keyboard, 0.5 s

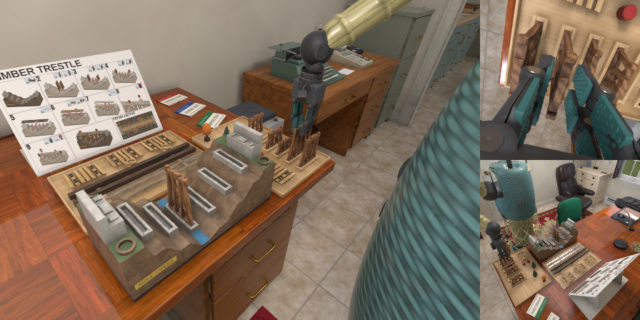R 209 398 749, 0 100 0, -72 0 69, 24. Base. Camera 525, 3 58 81, 100 -4 0

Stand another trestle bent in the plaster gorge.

> f1 x18
